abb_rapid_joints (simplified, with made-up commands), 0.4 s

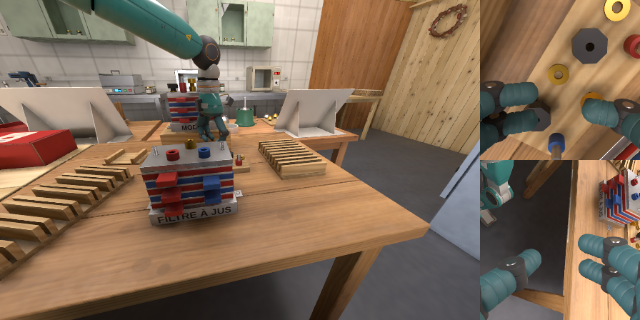R joints 33 51 21 125 -61 110 -173, 296 -223 281, -10 73 -68, 55 61 57, 30, tips 0 -24 145, 12 23 147, -12 23 146. L joints 95 62 -99 71 -74 68 -85, 566 335 76, 1 0 -100, -35 -94 0, 31, tips 0 25 130, 12 -24 130, -12 -24 130. Torso joints 472. Base. Head 28 27. Camera 189 43 254, 79 42 -45, 47 -88 0
T_ROB_R: MoveAbsJ [33.4,50.9,20.7,125.3,-60.7,109.9,-172.7], v10, fine, tool0;
T_ROB_R: g_MoveTo 29.8;
T_ROB_R: Set_thumb [0.0,-24.2,145.3];
T_ROB_R: Set_index [11.5,22.6,146.7];
T_ROB_R: Set_middle [-11.5,22.9,146.4];
T_ROB_L: MoveAbsJ [95.0,61.8,-99.5,71.0,-73.7,67.6,-85.3], v10, fine, tool0;
T_ROB_L: g_MoveTo 31.2;
T_ROB_L: Set_thumb [0.0,24.8,129.6];
T_ROB_L: Set_index [11.5,-23.5,130.5];
T_ROB_L: Set_middle [-11.5,-23.7,130.3];
Set_torso [472.2];
Set_base [0.0,0.0,0.0];
Set_head [27.8,26.7];

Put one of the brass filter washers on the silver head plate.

T_ROB_R: MoveAbsJ [33.3,50.9,20.7,125.4,-60.7,109.9,-172.8], v10, fine, tool0;
T_ROB_R: g_MoveTo 30.0;
T_ROB_R: Set_thumb [0.0,-23.7,145.3];
T_ROB_R: Set_index [11.5,22.7,146.7];
T_ROB_R: Set_middle [-11.5,22.9,146.3];
T_ROB_L: MoveAbsJ [93.6,60.5,-98.9,69.2,-74.1,67.1,-91.8], v40, fine, tool0;
T_ROB_L: Set_thumb [0.0,24.5,129.5];
T_ROB_L: Set_index [11.5,-23.4,130.5];
T_ROB_L: Set_middle [-11.5,-24.4,130.6];
Set_head [27.6,26.5];
